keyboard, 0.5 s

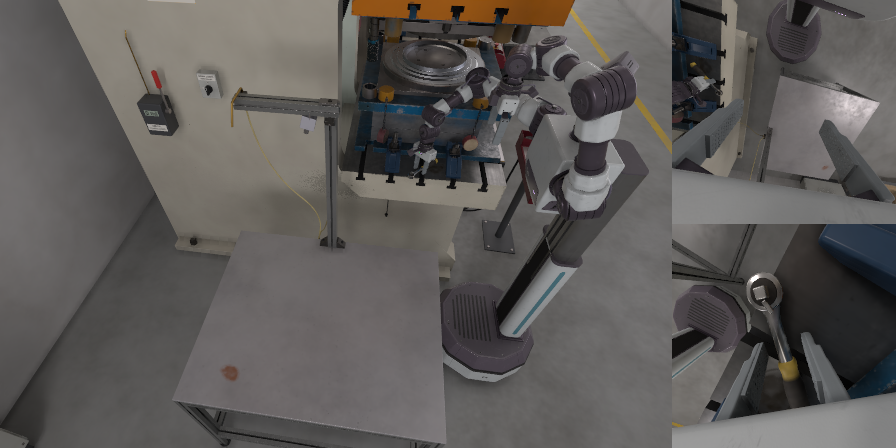R 413 1212 1418, -4 100 -4, -62 1 79, 44. L 512 706 1025, 0 100 0, -14 0 -99, 104. Camera 2118, 0 75 66, 100 0 0

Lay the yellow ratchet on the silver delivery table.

R> f3
